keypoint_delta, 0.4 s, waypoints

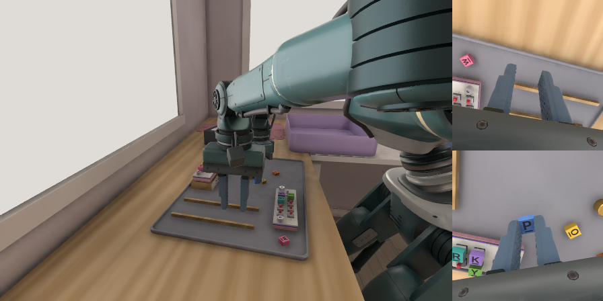R 91 329 695, 0 100 0, -24 0 97, 17. L 15 269 443, 0 100 0, -97 0 23, 28. Base. Camera 390, 0 33 94, 100 0 0

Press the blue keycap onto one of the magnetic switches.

R542491406491500515511500483 L500500500 B500500500
